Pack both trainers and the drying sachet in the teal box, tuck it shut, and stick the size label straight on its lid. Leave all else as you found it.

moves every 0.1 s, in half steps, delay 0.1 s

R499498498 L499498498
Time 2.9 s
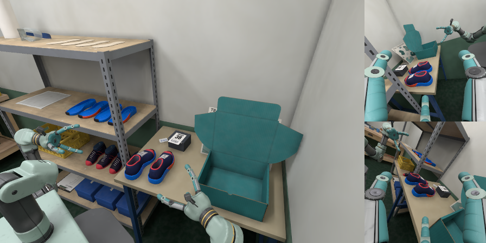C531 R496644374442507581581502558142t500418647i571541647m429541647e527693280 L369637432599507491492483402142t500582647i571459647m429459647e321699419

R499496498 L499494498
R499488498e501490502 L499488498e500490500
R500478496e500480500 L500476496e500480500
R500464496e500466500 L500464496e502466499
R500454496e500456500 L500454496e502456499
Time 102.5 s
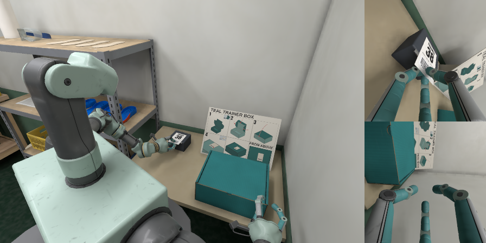C531 R571647356538506592545411487036t500474646i523513646m477513646e501675261 L483682493561533572516406530000t500509647i506496647m494495647e402610440

L494494487m513509491
L491490482e494492501
L488488477e492488502
L484480468
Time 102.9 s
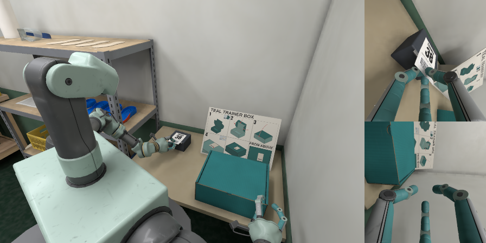C531 R571647357538506592545411487036t500474646i523513646m477513646e501675261 L483682493561533572515406530000t500508647i506496646m494496646e401610440

L482468464
L483458466
L486452467
L484448468
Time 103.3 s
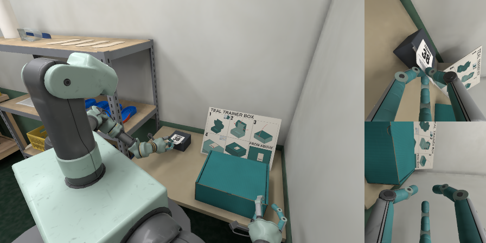C531 R571647356538506592545411487036t500474646i523513646m477513646e501675260 L480678488561533572516406530000t500508647i505497645m494496646e397607440

L486446467
L493444459
L507442447498500501500
L532440433e507480505
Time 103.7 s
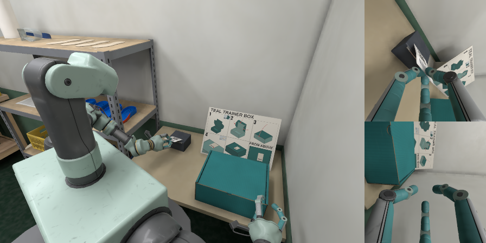C531 R571647357538506592545411487036t500474646i523513646m477513646e501675261 L478670483560534572516406530000t500508647i505497645m494496646e391602439

L558436420496500500500e535486512
L579438412496498502500e561490519
L592440410496498502500e584496521
L599444411496496502500
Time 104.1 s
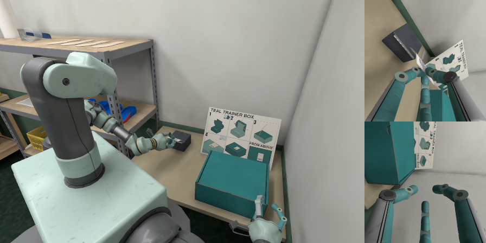C531 R571647356538506592545411487036t500474646i523513646m477513646e501675261 L485660471560535572516407532000t500508647i505497645m494496646e394599440

L601446412496496502500
L601450412496496502500
L603454411497496504500e631514504
L606458412497496504500e640514495
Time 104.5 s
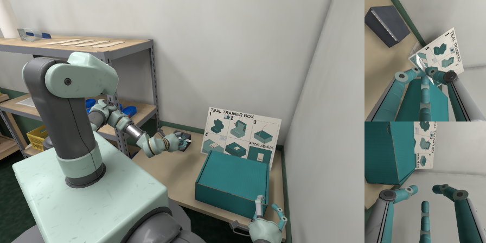C531 R571647356538506592545411487036t500474646i523513646m477513646e501675261 L502652457558537572516408535000t500508647i505497645m494496646e411601443

L608464411497496504500e645514486
L608470411495496503500
L608476411
L608482411495498503500
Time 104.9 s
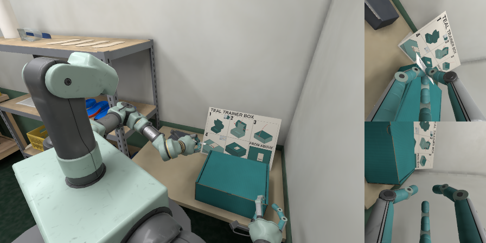C531 R571647356538506592545411487036t500474646i523513646m477513646e501675261 L520646443556540573517409537000t500508647i505497645m494496646e434603442

L609488410495498503500e636520446
L610494412495498503500e633514439
L611500414495498503500
L610504416495498503500
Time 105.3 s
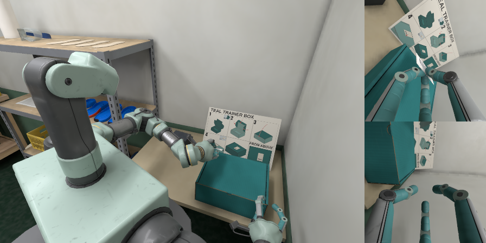C531 R571647356538506592545412487036t500474646i523513646m477513646e501675260 L538644428554543572518410540000t500508647i505497645m494496646e456607434

L607506423495498503500
L594506433494498501500
L574508448
L549506464496498500500
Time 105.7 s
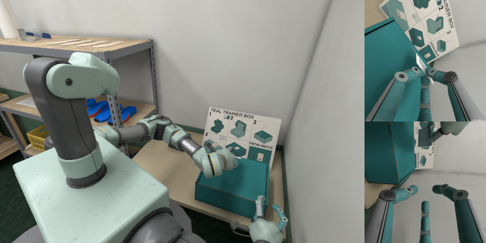C531 R571647356538506592545412487036t500474646i523513646m477513646e501675260 L557645416552547572519412543000t500508647i505497645m494496646e475609421

L524504481
L507500492
hold
hold
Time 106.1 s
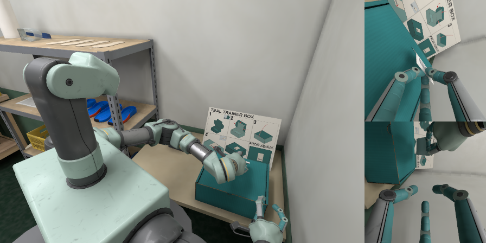C531 R571647356538506592545412487036t500474646i523513646m477513646e501675260 L563647411551548571519413545000t500508647i505497645m494496646e481610415

hold
hold
hold
L494496501
hold
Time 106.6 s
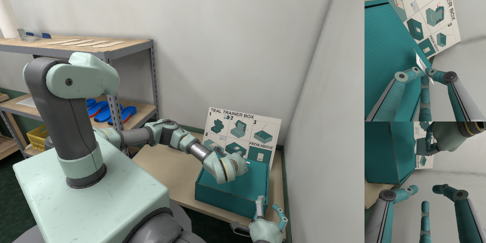C531 R571647356538506592545412487036t500474646i523513646m477513646e501675260 L563647411551548571519413545000t500508647i505497645m494496646e481610415

hold
hold
hold
L496512500497500499500
L496526497495502498500
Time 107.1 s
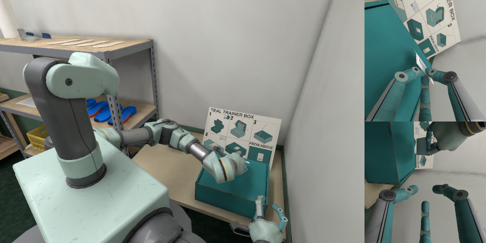C531 R571647356538506592545412487036t500474646i523513646m477513646e501675260 L563647411552548571519413545000t500508647i505497645m494496646e481610415

L495538494491502500500
L493540490489502501500
L490540485487500502500
L489540483487500504500
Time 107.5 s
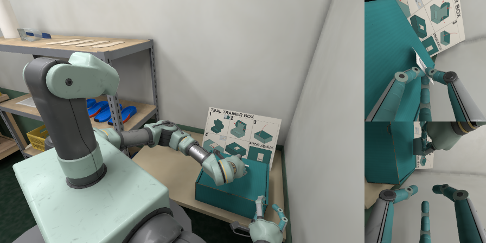C531 R571647356538506592545412487036t500474646i523513646m477513646e501675260 L563652410552551569519415548000t500508647i505497645m494496646e480612415

L489540483487500504500e498512496
L489538483487500504500e500510496
L489538483488500504500
L490534485488500504500
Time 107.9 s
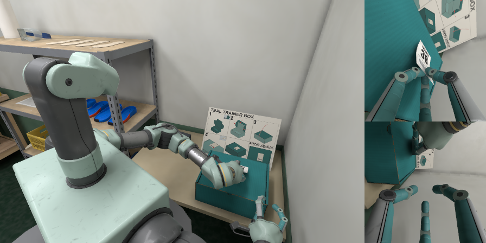C531 R571647356538506592545412487036t500474646i523513646m477513646e501675260 L562659408551557565521419555000t500508647i505497645m494496646e479615415

L493522490
L496510496496500502500
hold
L496498497
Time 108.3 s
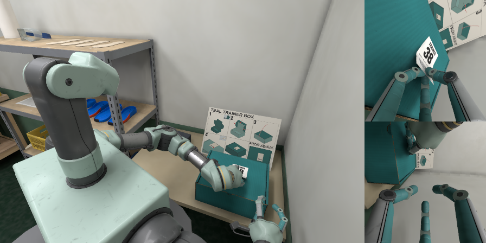C531 R571647356538506592545412487036t500474646i523513646m477513646e501675260 L561664406550561562522422559000t500508647i505497645m494496646e479617414

hold
hold
Lt500504500
hold
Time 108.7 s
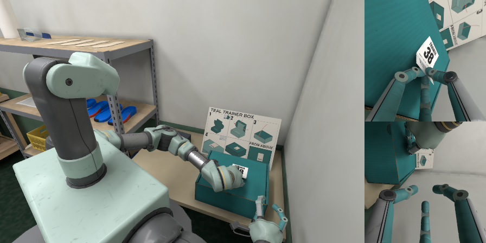C531 R571647356538506592545412487036t500474646i523513646m477513646e501675260 L561665406550561562523422559000t500508647i505497645m494496646e479617414

Lt500504500
Lt500504499i488504493
Lt500504499
Lt500504500
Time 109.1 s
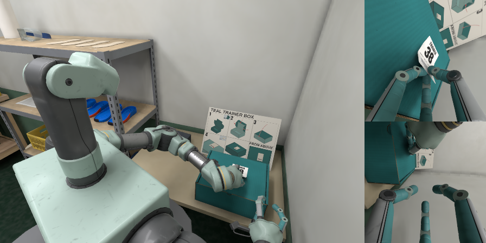C531 R571647356538506592545412487036t500474646i523513646m477513646e501675260 L561665405550561562523422559002t500515648i506501644m495501645e479617414

Lt500504499
Lt500505499
Lt500505499
Lt500505500
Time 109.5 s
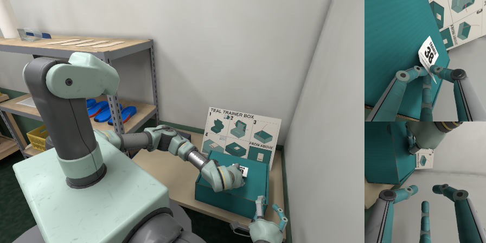C531 R571647356538506592545412487036t500474646i523513646m477513646e501675260 L561665405550561562523422559005t500520646i506502644m495502645e479617414

Lt500506500
Lt500507500
Lt500507500
Lt500506500
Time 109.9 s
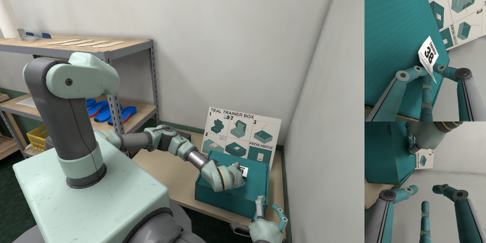C531 R571647356538506592545412487036t500474646i523513646m477513646e501675260 L561665405550561562523422559010t500528646i506502644m495502645e479617414

L495496494
L489496483
L485496470499500503500
L481496462
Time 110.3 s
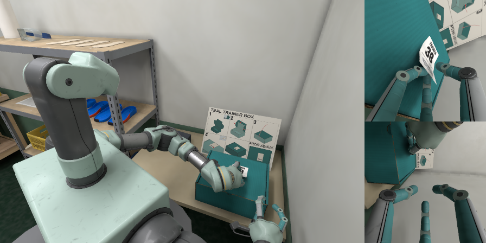C531 R571647356538506592545412487036t500474646i523513646m477513646e501675260 L560664405550561562523422558014t500533646i506502644m495502645e479617414

L482488460497500504500
L484476463495500503500
L490462480492502506500
L498448501488504512500
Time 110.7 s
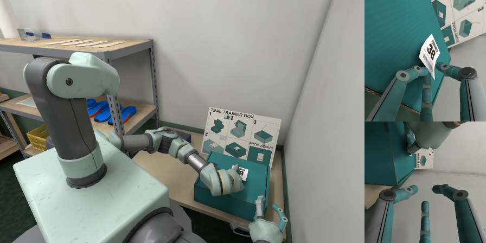C531 R571647356538506592545412487036t500474646i523513646m477513646e501675260 L558663399549563561524423560014t500534646i506502644m495502645e480618412

L509446527489506519500
L519458548492512524500
L524474557495514527500
L523484556497516526500
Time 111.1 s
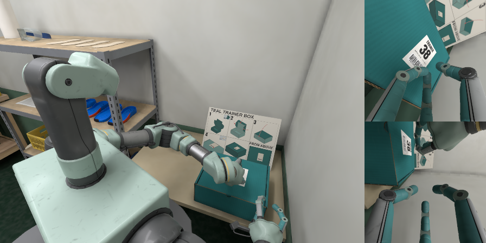C531 R571647356538506592545412487036t500474646i523513646m477513646e501675261 L559656401544570556533430563014t500534646i506502644m495502645e481611415

L517490539496512520500
L509494522
hold
hold
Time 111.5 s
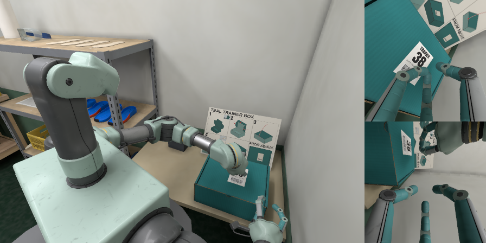C531 R571647356538506592545412487036t500474646i523513646m477513646e501675260 L563655408539577551546436561014t500534646i506502644m495502645e481606416

hold
L503502519500502500500t500496500i504492501m497493500
L511510537t500489500i513488503m487488502
L520518559499504503500t500489500
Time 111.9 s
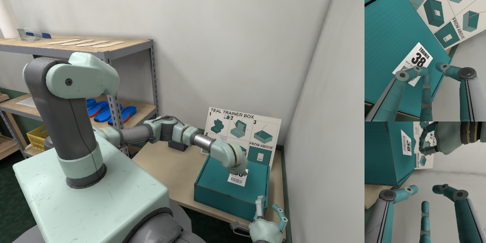C531 R571647356538506592545412487036t500474646i523513646m477513646e501675260 L563655410539577551547436561015t500531646i507499644m493499645e481606417

L526522570t500499500i507494501m492494501
L527526572497504504500t500502499i498501498m502501498
L524528566498504501500t500499500i500499500m499499500
L517534547498504501500t500493499i496502499m504502499
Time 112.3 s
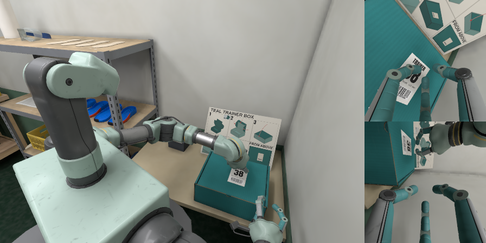C531 R571647356538506592545412487036t500474646i523513646m477513646e501675260 L568659421538578549549438561024t500526646i515492645m485492645e480608417

L511536530t500490498i492504497m508504497
L503536514t500489496i488506494m512506494
L501532506i492505495m508505495
L498522501t500504503i509495504m491495504
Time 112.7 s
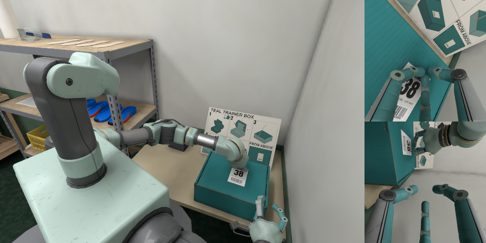C531 R571647356538506592545412487036t500474646i523513646m477513646e501675260 L570666426539579548550438561005t500515643i507496642m493496642e480610416

L497512499
hold
Li508494504m492494504
L496504500i508493504m492493504
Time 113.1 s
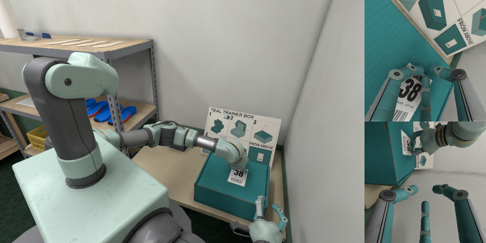C531 R571647356538506592545412487036t500474646i523513646m477513646e501675260 L571667426539578548550438560015t500520647i512495644m488495644e480612415

Li509492504m491492504
Li509492504
L492504493i509492504m491492504
L487506478i509491504m491492505
L480506463m492491504
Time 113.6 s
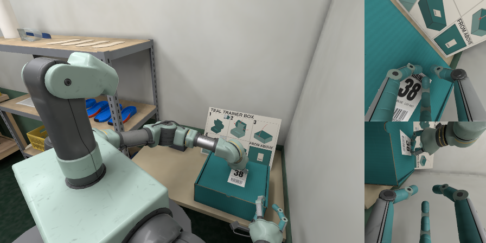C531 R571647356538506592545412487036t500474646i523513646m477513646e501675260 L571667426539578549550438560020t500520647i515493645m485493645e480612415

L474506452i507490503m493491504
L472506447m494490503
L472506447i504490503
L472508447496500502500i502490502m496490502
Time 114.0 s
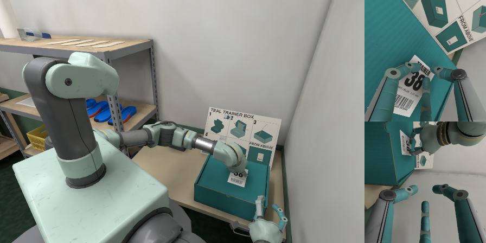C531 R571647356538506592545412487036t500474646i523513646m477513646e501675260 L568667420540578549550437560027t500520647i521492647m481492647e479613416

L472508447i501490502
L472508447i500490502m498491502
L472508447i499491502
L472506447i499491501m499492502
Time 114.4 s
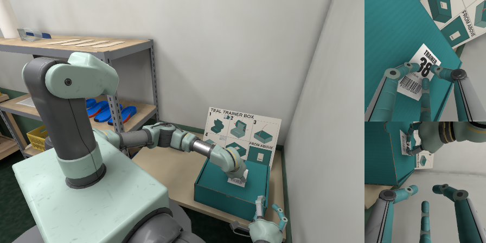C531 R571647356538506592545412487036t500474646i523513646m477513646e501675260 L564667413540578548550438560028t500520647i521490647m480489647e478614416

L474506448i499491501
L479506457i499492501
L484506472m499494501
Li499494501
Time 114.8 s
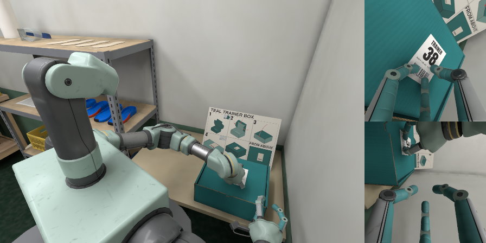C531 R571647356538506592545412487036t500474646i523513646m477513646e501675260 L561667405539578548550438560027t500520647i518488647m481488648e479615415

Lm499495501
hold
Li500495501m499495501
Lt500503499i504493500m496494500
L496506496t500512500i513488500m488489500
L494504496t500520500i523483499m478483499
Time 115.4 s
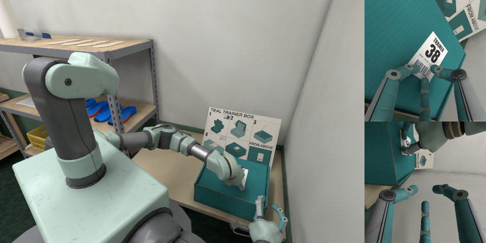C531 R571647356538506592545412487036t500474646i523513646m477513646e501675260 L560667404539578548550438561027t500521647i517488647m481488647e479615415

L489488496498498501500t500519500i527481499m473481499
L484472499i526481499m476484499
L478456500i522484499m482487499
L470440503498500501500t500501500i512492499m490493499
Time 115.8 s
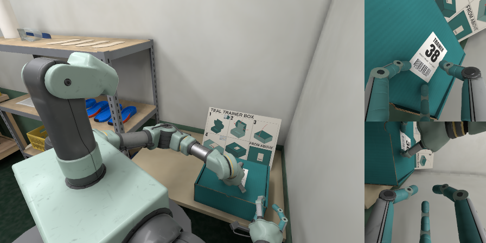C531 R571647356538506592545412487036t500474646i523513646m477513646e501675260 L559665403539579548550439561074t500542647i538475645m460475645e479615415

L457426508498500501500i497505501m504505501
L443418511496500502500i490510502m509509502
L427414516496500502500i489510502m510509502
L418414518496500504500
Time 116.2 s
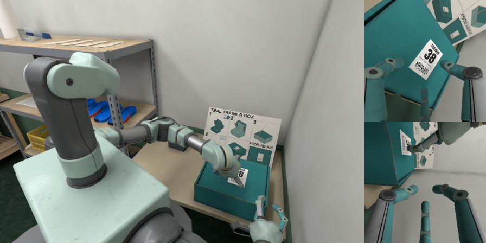C531 R571647356538506592545412487036t500474646i523513646m477513646e501675260 L553655404538580547550440562082t500543647i545472645m456474646e476608420

L410416522496500504500
L409418523496500504500
L409418523496500504500
L412422521496498504500
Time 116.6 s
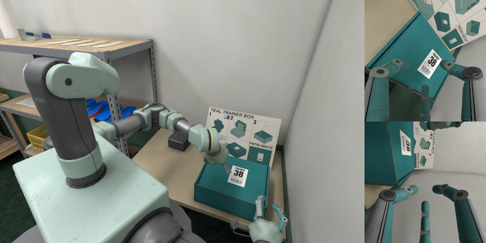C531 R571647356538506592545412487036t500474646i523513646m477513646e501675260 L540642407537581545551442563071t500543647i538478646m462479647e467596430

L424432518
L442448513497498504500
L463468507
hold
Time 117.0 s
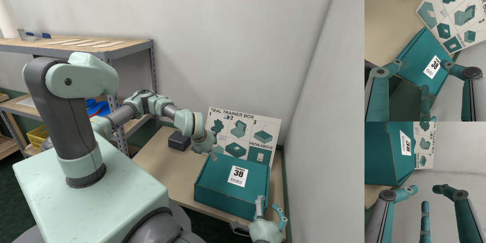C531 R571647356538506592545412487036t500474646i523513646m477513646e501675260 L527630411536583543552444565071t500543647i538478646m462479647e458584436

hold
L497496499
hold
hold
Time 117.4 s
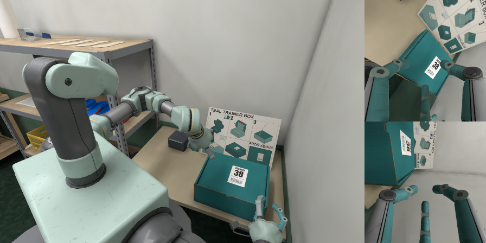C531 R571647356538506592545412487036t500474646i523513646m477513646e501675260 L525629411535583543552445565071t500543647i538478646m462479647e456582436

hold
hold
hold
L499498498
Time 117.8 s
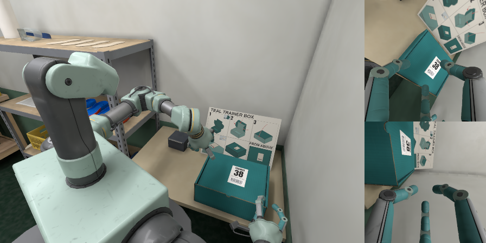C531 R571647356538506592545412487036t500474646i523513646m477513646e501675260 L525628411535583543552445565071t500543647i538478646m462479647e456581436

hold
hold
hold
hold
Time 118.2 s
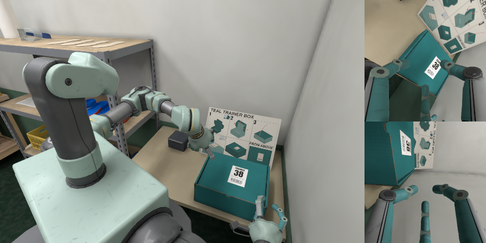C531 R571647356538506592545412487036t500474646i523513646m477513646e501675260 L525628411535583543552445565071t500543647i538478646m462479647e456581436

done
